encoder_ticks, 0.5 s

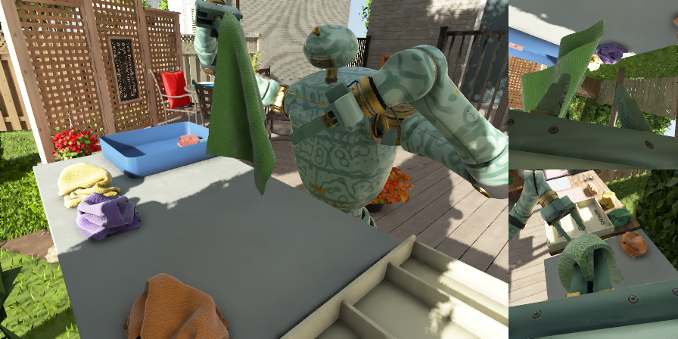R joints 137 30 -71 81 -76 74 -38, 556 0 1251, 25 86 -46, 97 -21 12, 3. L joints 93 64 -37 105 142 -93 7, 552 243 1073, 36 -74 -57, 90 43 1, 60. Torso joints 151. Base. Camera 975 620 1232, -58 -72 -39, -78 62 1
3610,2385,1243,2973,1181,2888,1619,3,3101,2775,1632,3245,3662,994,2133,60,151,0,0,2048

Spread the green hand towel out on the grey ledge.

3633,2370,1242,2929,1179,2914,1600,0,3072,2823,1655,3249,3711,987,2092,60,151,0,0,2048
